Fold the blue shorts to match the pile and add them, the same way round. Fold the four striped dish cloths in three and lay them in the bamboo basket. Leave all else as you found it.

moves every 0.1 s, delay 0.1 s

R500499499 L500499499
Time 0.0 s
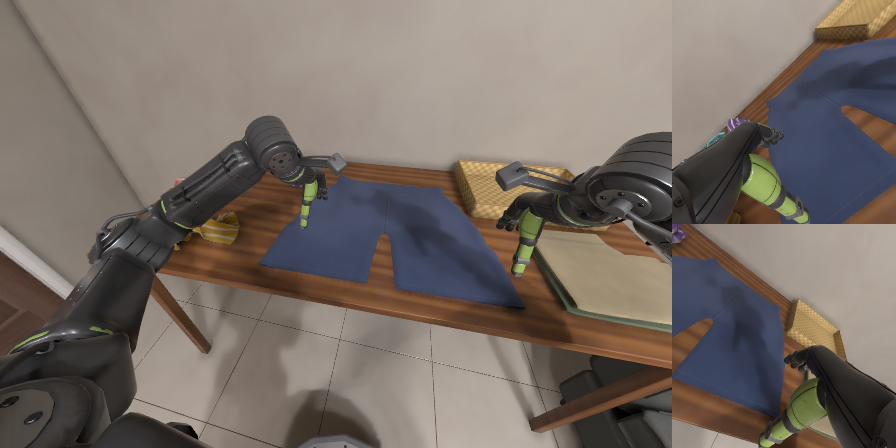C541 R582577325500600501532499595096t515488623i521606624m504606625r487607622l472604602e625563255 L491586364500600501468501405096t515512623i521394624m504394625r487393622l472396602e419574318 E519540

R500497499 L500497499
R500493499e500494500 L500493499e500494500
R500487499e500488500 L500487499e500488500
R500482499e500483500 L500481499e500483500
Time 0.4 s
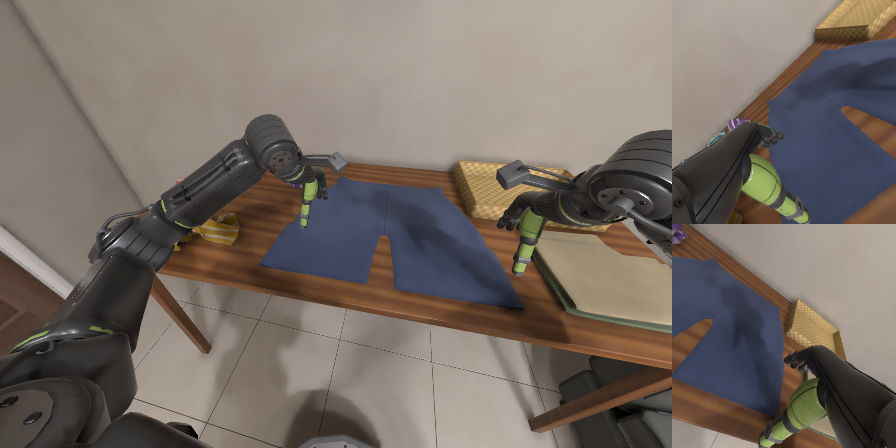C541 R583577325500600501532499595096t515488623i521606624m504606625r487607622l472604602e625564255 L491586364500600500468500405096t515512623i521394624m504394625r487393622l472396602e419575319 E519540

R499477499e500480501 L499477499e501480501
R499475499e499478502 L500475499e501479501
R500476499e499479501 L500476499e501479501
R500478499e500480500 L500477499e501479500
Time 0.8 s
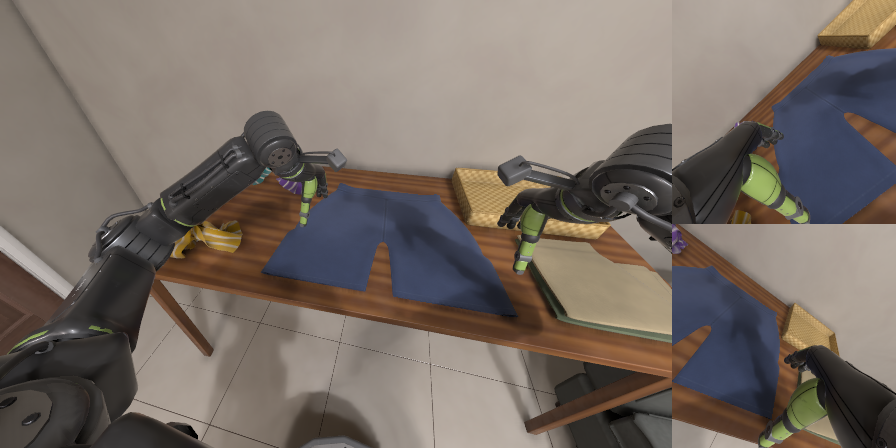C541 R582575325500600501532499595096t515488623i521606624m504606625r487607622l472604602e625563255 L491584364500600501468500405096t515512623i521394624m504394625r487393622l472396602e420575319 E519540

R500479499e500479500 L500479499e500479500
R500478499e500479500 L500478499e500479500
R500478499e500479500 L499478499e500480500
R500479499e500480500 L500479499e500480500
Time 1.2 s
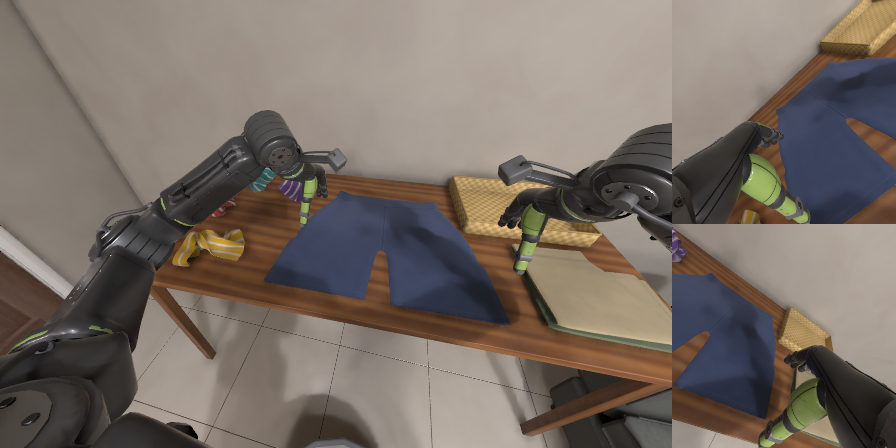C541 R582575325500600501532499595096t515488623i521606624m504606625r487607622l472604602e625563255 L491584364500600501468500405096t515512623i521394624m504394625r487393622l472396602e420575319 E519540

R500479499e500481500 L500480499e500480500
R500478499e500480500 L500478499e501480500
R499478499e500479500 L500477499e500479500
R499478498e500479500 L500477498e500479500
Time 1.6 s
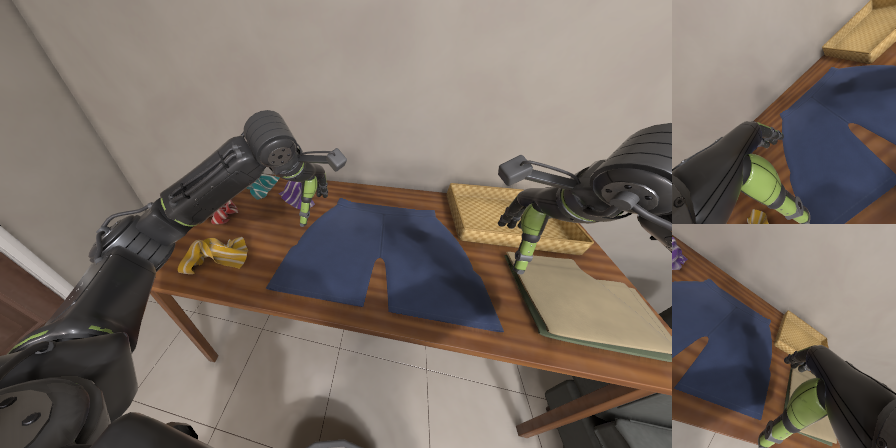C541 R582575325500600501532499595096t515488623i521606624m504606625r487607622l472604602e625563255 L491584364500600500468500405096t515512623i521394624m504394625r487393622l472396602e420575319 E519540

R500477498e500479500 L499477499e500479500
R500478499e500479500 L500479499e500479500
R500479499e500480500 L500479499e500479500
R500479499e500480500 L500479499e500480500
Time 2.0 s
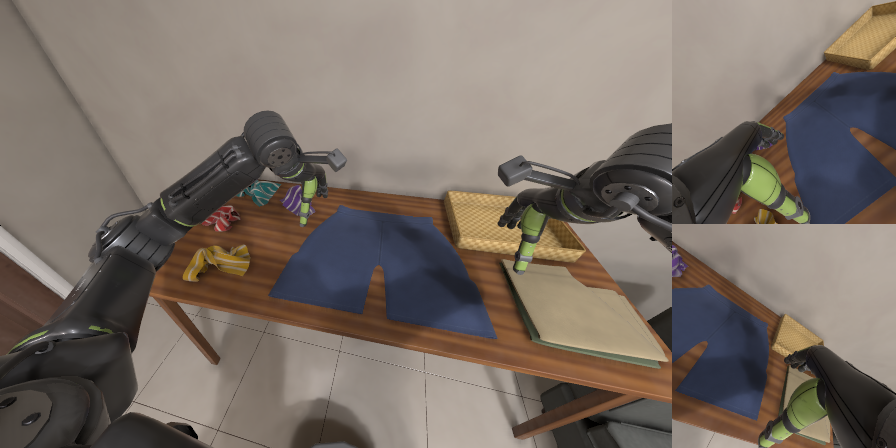C541 R582575325500600501532499595096t515488623i521606624m504606625r487607622l472604602e625563255 L491585364500600500468500405096t515512623i521394624m504394625r487393622l472396602e419575319 E519540

R500482499e500482499 L500482499e500482499
R500487499e500486499 L500488498e499486499
Re500493499 L500493498
hold
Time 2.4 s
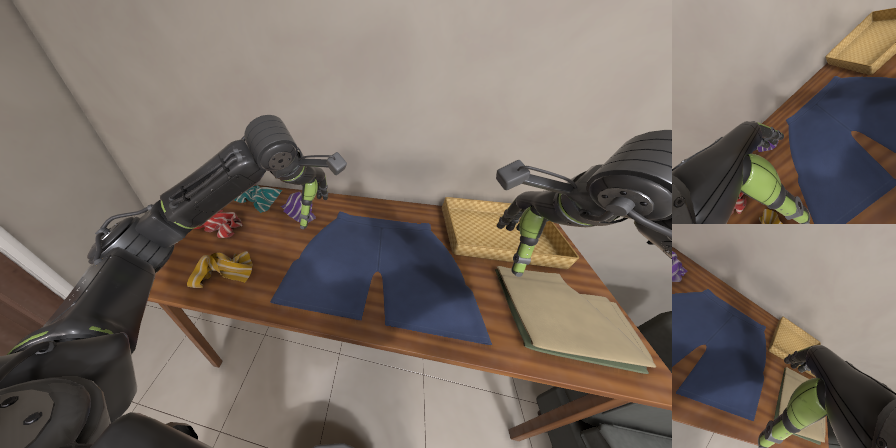C541 R582577325500600501532499595096t515488623i521606624m504606625r487607622l472604602e625563255 L491586364500600501468500405096t515512623i521394624m504394625r487393622l472396602e419575318 E519540

L499498499
hold
hold
E499500
E486508
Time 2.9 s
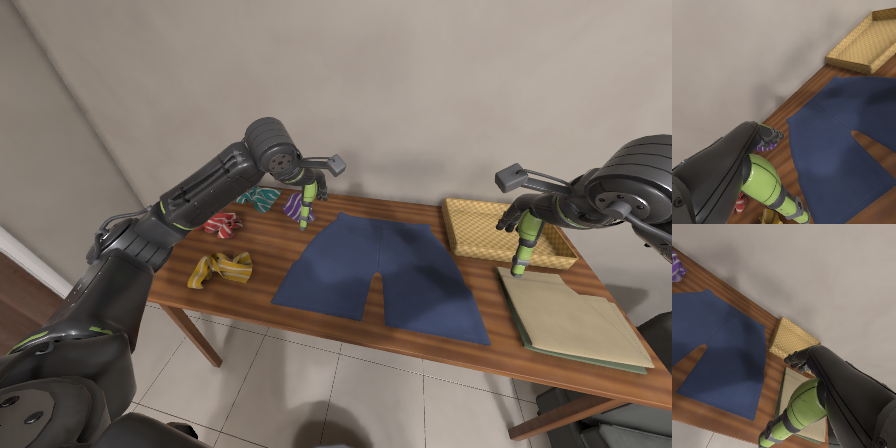C541 R582578325500600501532499595096t515488623i521606624m504606625r487607622l472604602e625564254 L490587364500600500468500405096t515512623i521394624m504394625r487393622l472396602e419574318 E519540

E462524
E437539
E428544
E442535
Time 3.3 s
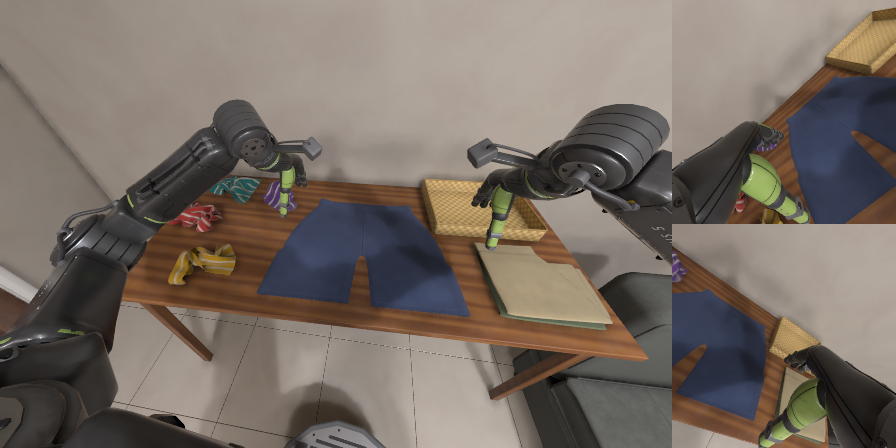C545 R570576335500600501520499598096t515488623i521606624m504606625r487607622l472604602e621562270 L474585362500600500480500402096t515512623i521394624m504394625r487393622l472396602e408573307 E512545

hold
hold
hold
hold
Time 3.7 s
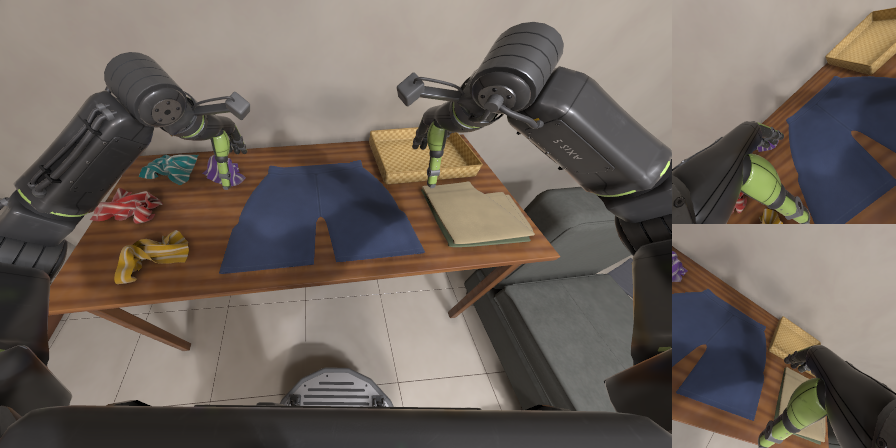C552 R547573347500600501501499600096t515488623i521606624m504606625r487607622l472604602e610559294 L448582355500600500500500400096t515512623i521394624m504394625r487393622l472396602e394570289 E500552

hold
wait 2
B502503498
B507512492
B514523483
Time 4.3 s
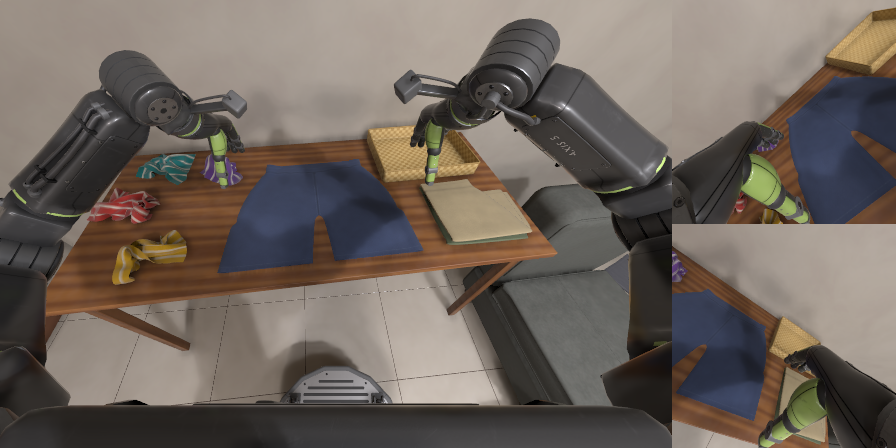C552 R547573348500600501500499600096t515488623i521606624m504606625r487607622l472604602e610559294 L447582355500600501500501400096t515512623i521394624m504394625r487393622l472396602e394570288 E500552

B521534475
B526542470
R496499501 B530549465
B533552462
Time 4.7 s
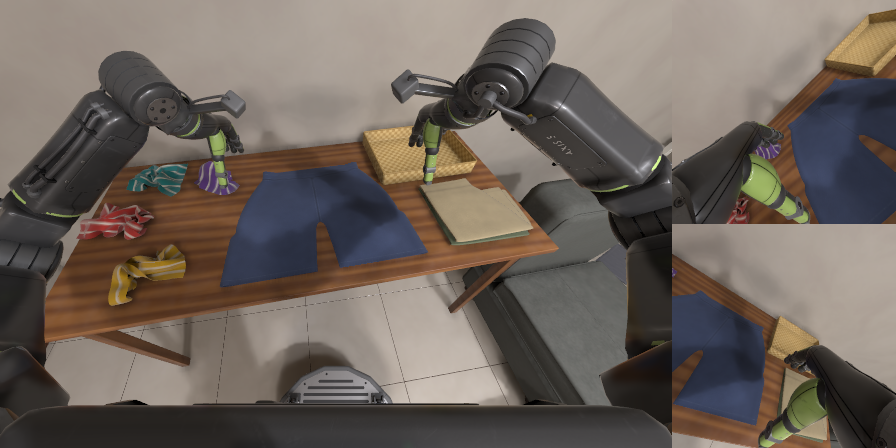C552 R546573348500600501500499600096t515488623i521606624m504606625r487607622l472604602e608559296 L447582355500600501500501400096t515512623i521394624m504394625r487393622l472396602e393570289 E500552

B534553461
B533552462
B531548465
B527542469
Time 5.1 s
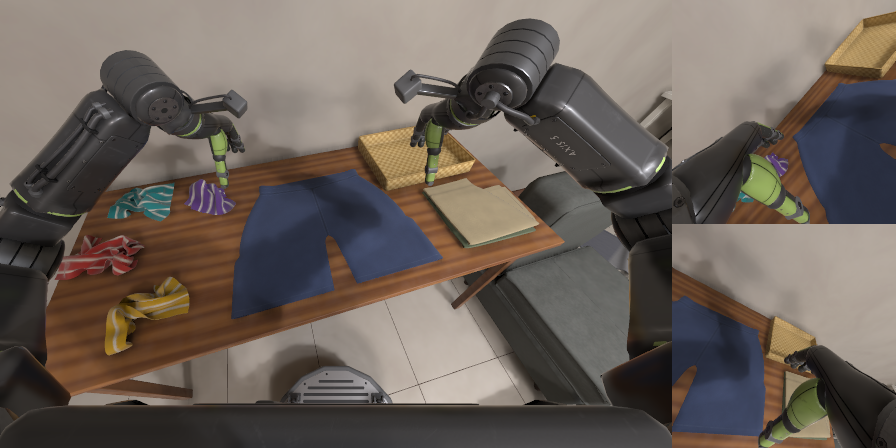C552 R547573348500600501500499600096t515488623i521606624m504606625r487607622l472604602e610559294 L448582355500600500500500400096t515512623i521394624m504394625r487393622l472396602e395570288 E500552

B521534475
B514523483
B507512492
hold
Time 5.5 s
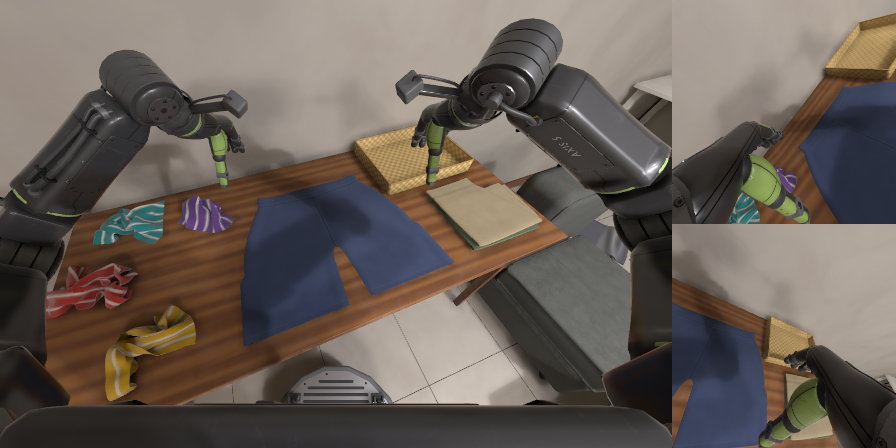C552 R548573347501600501500499600096t515488623i521606624m504606625r487607622l472604602e612559293 L448583354500600500500500400096t515512623i521394624m504394625r487393622l472396602e396570287 E500552

hold
hold
hold
hold
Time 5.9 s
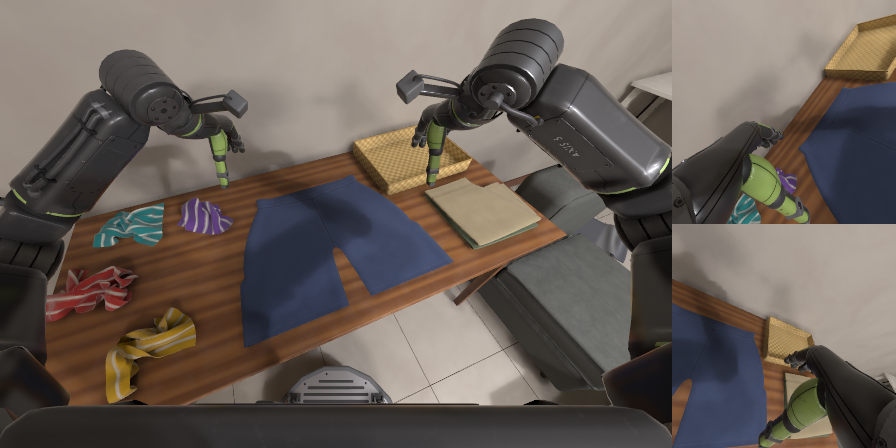C552 R547573347500600501500499600096t515488623i521606624m504606625r487607622l472604602e610559294 L448582354499600501500501400096t515512623i521394624m504394625r487393622l472396602e393570289 E500552

hold
hold
hold
hold
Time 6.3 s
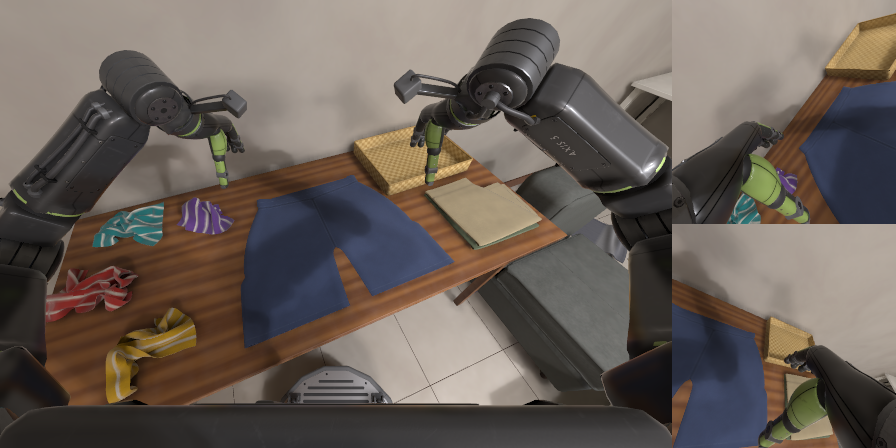C552 R547573347500600501500499600096t515488623i521606624m504606625r487607622l472604602e610559294 L448582355500600500500500400096t515512623i521394624m504394625r487393622l472396602e395570288 E500552

hold
R500502499 L500502499
R500509499e499509500 L500509499e501509501
R500517499e499518501 L500517499e501518501
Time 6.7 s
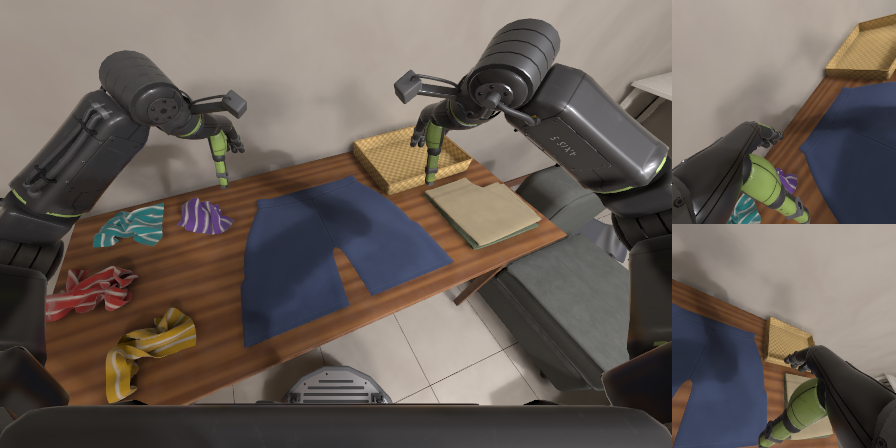C552 R547574348500600501500499600096t515488623i521606624m504606625r487607622l472604602e610559294 L448583355500600500500500400096t515512623i521394624m504394625r487393622l472396602e394570288 E500552

R500523499e499524501 L500523499e501524501
R500524499e500525500 L500524499e500525500
R500524499e500525500 L500524499e500524500
R500522499e500523500 L501521499e501523501
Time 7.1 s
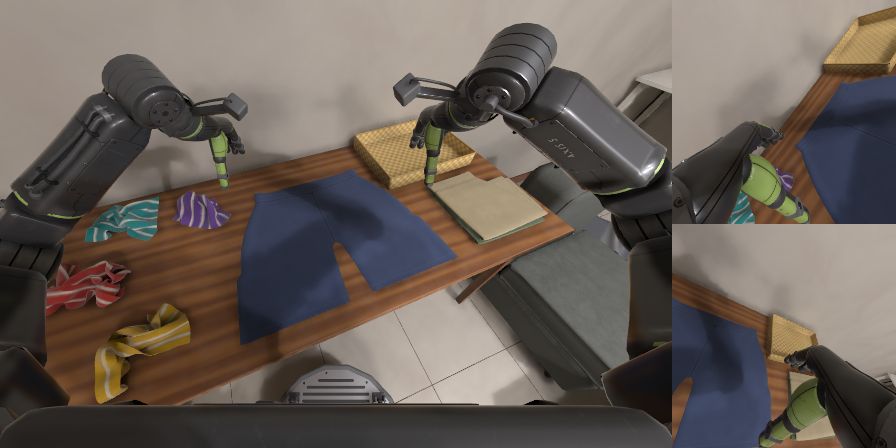C552 R547574348500600501500499600096t515488623i521606624m504606625r487607622l472604602e610560294 L447583355500600500500500400096t515512623i521394624m504394625r487393622l472396602e394571288 E500552

R500517499e499520501 L501516499e502520502
R501508499e499513502 L500508499e502513502
hold
hold
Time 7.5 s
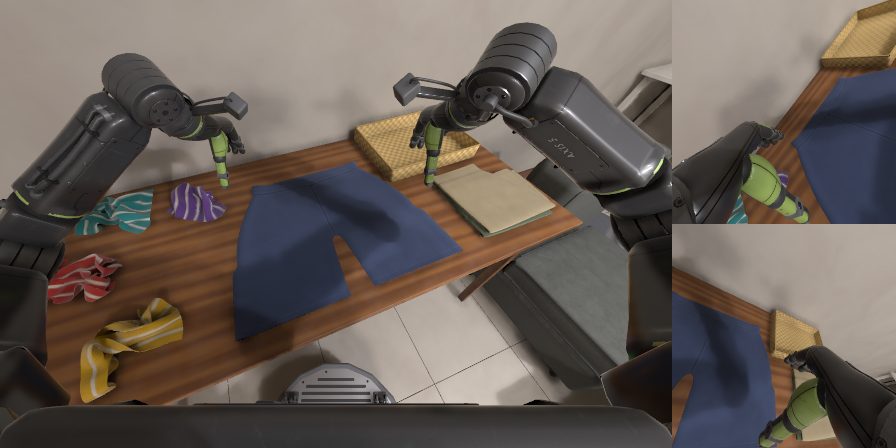C552 R547574348500600501500499600096t515488623i521606624m504606625r487607622l472604602e610560294 L448583355500600500500500400096t515512623i521394624m504394625r487393622l472396602e394571288 E500552

hold
hold
L500504502t500498501i500502501m500502500r500502500l500502501
L499510506500499500500t500489501i500512501m500512500r500512500l500509505
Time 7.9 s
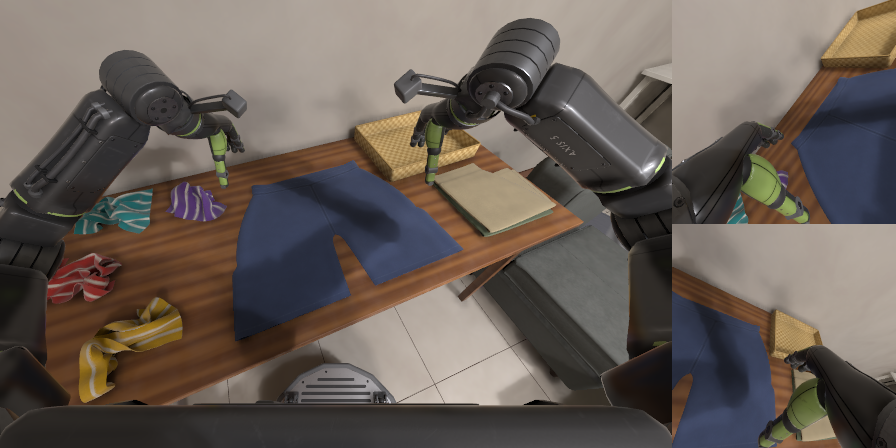C552 R547573348500600501500499600096t515488623i521606624m504606625r487607622l472604602e610559294 L448582355500600500500500400096t515512623i521394624m504394625r487393622l472396602e394570288 E500552

L499519512500498500500m500512500r500512500l500508504
L498525518500497500500t500487500i500511500m500512500r500512500l501507503
L498530521500497500500t500488500i500511500m500512500r500512500l501511503
L498531522501497500500t500487500i500512500m500512500r500512500l500512502
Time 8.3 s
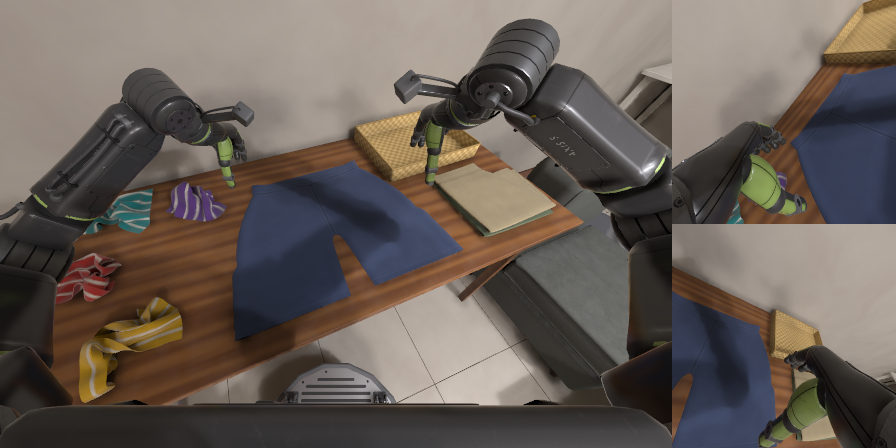C552 R547573348500600501500499600096t515488623i521606624m504606625r487607622l472604602e610560294 L447590360500600500503500400077t515500624i521408625m504407625r488406622l473406608e396574289 E500552

L497532522501497500500t500493500i500510500m500510500r500510500l499503500
L497531522500497500500t500495500i500504500m500505500r500505500l499499499
L497532522500496500500t500497500i500502500m500503500r500503500l500502499
L498531522501496500500t500491499i500505499m500502499
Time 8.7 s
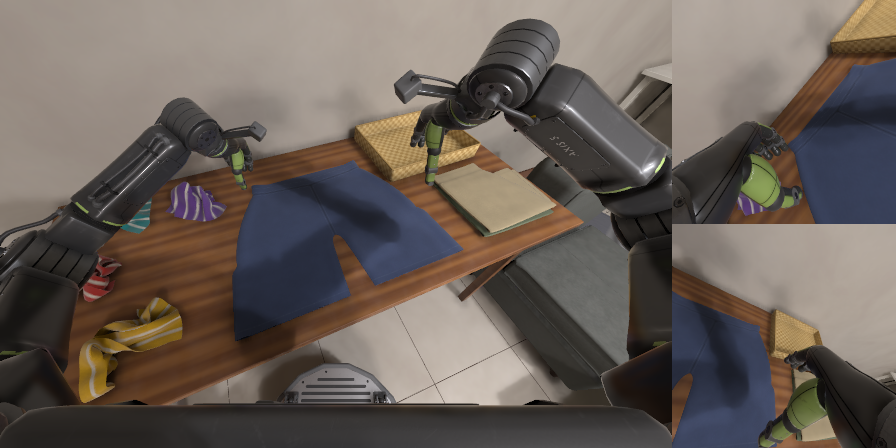C552 R547573348500600501500499600096t515488623i521606624m504606625r487607622l472604602e610559294 L446604370500600499507499400053t515488624i521420626m504420625r488419622l472415609e400579290 E500552

L498531521501497500500t500498500i500501500m500501500
L497531522501497500500
L497531522501497500500
L497532522501497500500e517506509
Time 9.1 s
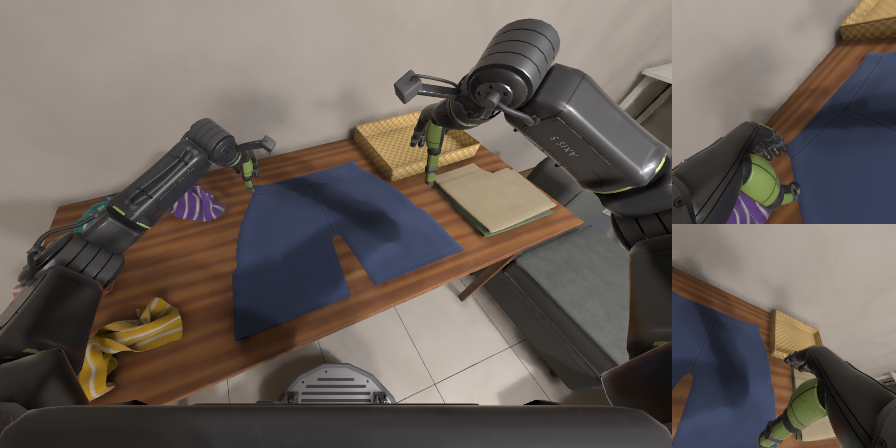C552 R547573348500600501500499600096t515488623i521606624m504606625r487607622l472604602e610559294 L444618380500600500512500401047t515484624i521422625m504421625r488421622l473419609e406583292 E500552

L497530521501497500500t500501500e518504510
L498527520501497500500
L499520515501497500500
L499512509
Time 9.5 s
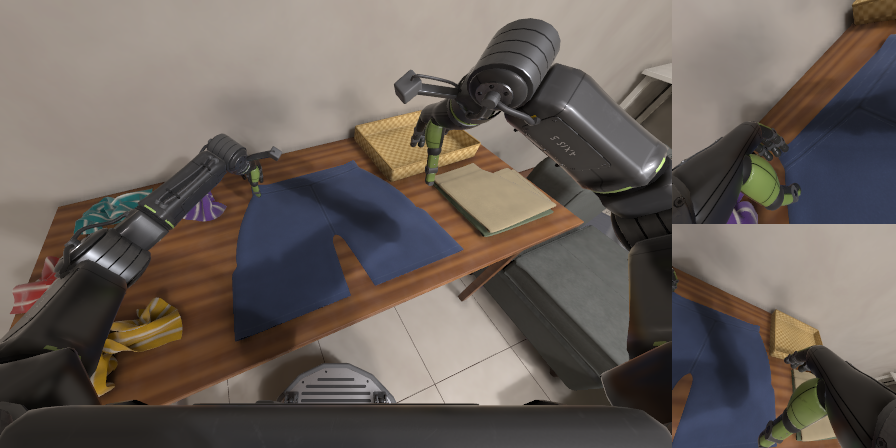C552 R547573348500600501500499600096t515488623i521606624m504606625r487607622l472604602e610559294 L443632390500600500516499401049t515485624i521421626m504421625r488421622l473419609e414586296 E500552

L499504503
hold
L500499499
hold
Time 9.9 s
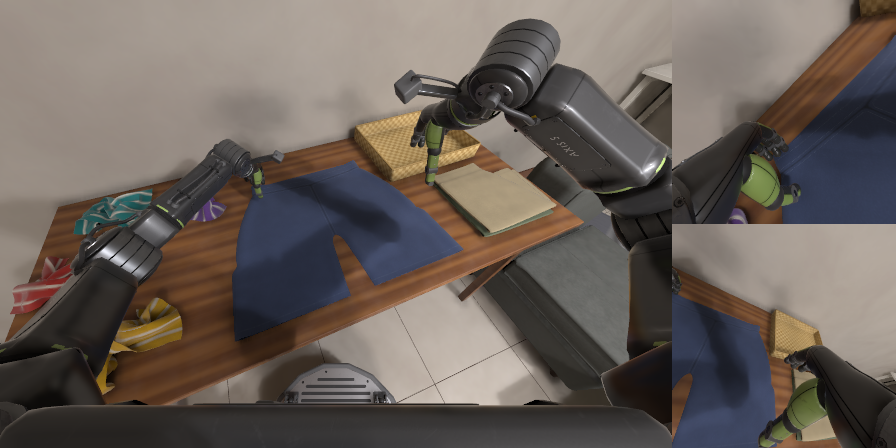C552 R547573348500600501500499600096t515488623i521606624m504606625r487607622l472604602e610559294 L443635392500600500518500402049t515485624i521421626m504421625r488421622l473419609e416587297 E500552

hold
R498500499
R494502497499499502500
R490504495498498505500
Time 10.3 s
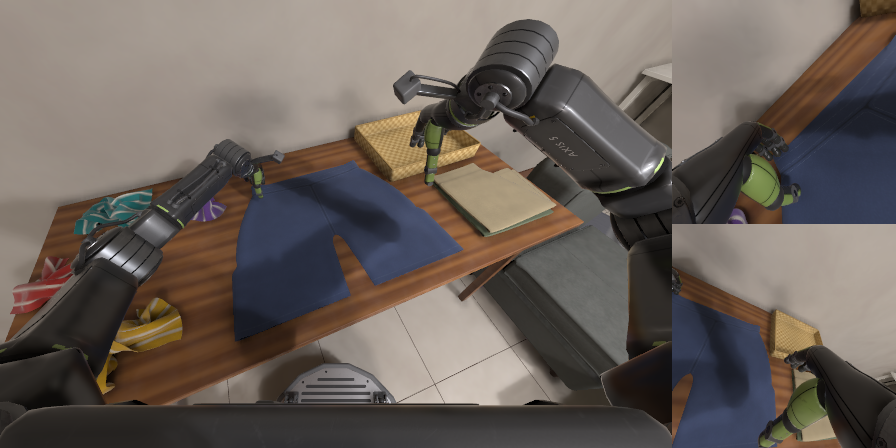C552 R546574347500600501500499600096t515488623i521606624m504606625r487607622l472604602e610560294 L443635392500600500518500402049t515485624i521421626m504421625r488421622l473419609e416587297 E500552

R485506494497496508500e502503498
R479508492495495510500e501503499
R474510489493495513500e499505500
R469511485492495516500e498507500
